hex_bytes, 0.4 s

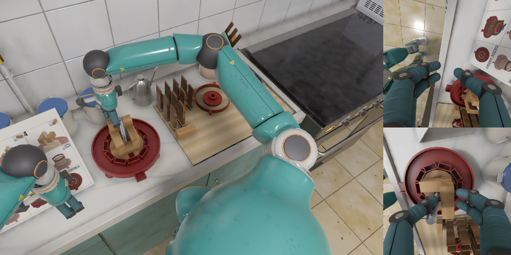R -213 726 546, -1 100 1, -48 -2 87, 31, tips 0 -25 145, 12 24 146, -12 24 147. L -269 702 261, 4 100 8, -64 -4 77, 22, tips 0 20 145, 12 -19 147, -12 -19 146. Base. Camera 924, 5 81 58, 100 -6 0

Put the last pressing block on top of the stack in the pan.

7A87FF51A7FA806910BFF800800800800800800800800800800800800800800800D28800800800800800800800800800800800800
